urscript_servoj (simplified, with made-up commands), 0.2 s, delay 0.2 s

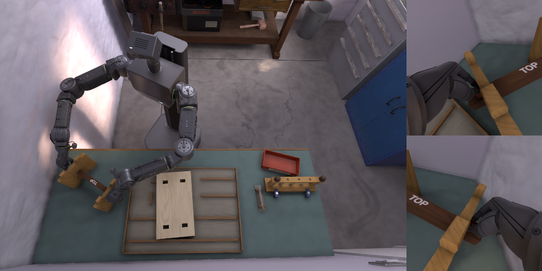R joints 78 42 -76 81 67 -54 52, 662 -176 127, 3 34 -94, 100 -7 0, 0, tips 13 32 104, 13 48 105, 6 38 52, -9 36 47, -18 35 42. L joints 87 31 -90 71 78 -47 47, 682 100 135, -2 -34 -94, -100 7 -1, 0, tips 11 -36 103, 15 -44 105, 5 -38 53, -9 -35 47, -18 -35 43. Torso joints 639. Base. Camera 675 563 1306, -40 -16 -90, -46 89 5
right: servoj([1.3557, 0.7320, -1.3321, 1.4081, 1.1611, -0.9457, 0.9050])
right: rq_move(255)
right: set_thumb([0.013, 0.032, 0.104])
right: set_index([0.013, 0.048, 0.105])
right: set_middle([0.006, 0.038, 0.052])
right: set_ring([-0.009, 0.036, 0.047])
right: set_little([-0.018, 0.035, 0.042])
left: servoj([1.5222, 0.5408, -1.5684, 1.2349, 1.3553, -0.8265, 0.8219])
left: rq_move(255)
left: set_thumb([0.011, -0.036, 0.103])
left: set_index([0.015, -0.044, 0.105])
left: set_middle([0.005, -0.038, 0.053])
left: set_ring([-0.009, -0.035, 0.047])
left: set_little([-0.018, -0.035, 0.043])
set_torso([0.639])
set_base([0.000, 0.000, 0.0000])

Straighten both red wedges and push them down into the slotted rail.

right: servoj([1.3471, 0.7220, -1.3359, 1.3910, 1.1609, -0.9379, 0.8988])
right: rq_move(254)
right: set_thumb([0.017, 0.063, 0.087])
right: set_index([0.021, 0.018, 0.087])
right: set_middle([0.005, 0.038, 0.053])
left: servoj([1.5080, 0.5290, -1.5718, 1.2138, 1.3551, -0.8188, 0.8102])
left: set_thumb([0.017, -0.065, 0.087])
left: set_index([0.020, -0.016, 0.087])
left: set_little([-0.018, -0.035, 0.042])
set_torso([0.638])
set_base([0.000, 0.000, 0.0002])
